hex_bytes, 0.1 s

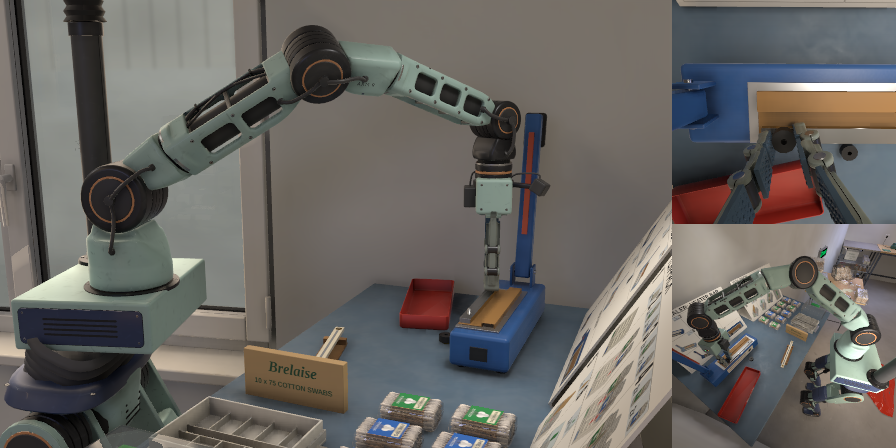R 275 364 1266, 1 100 -1, -17 0 -99, 24. Base. Camera 463, 0 20 98, 100 1 0

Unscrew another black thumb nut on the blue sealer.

80080080080E80363AE81800800800
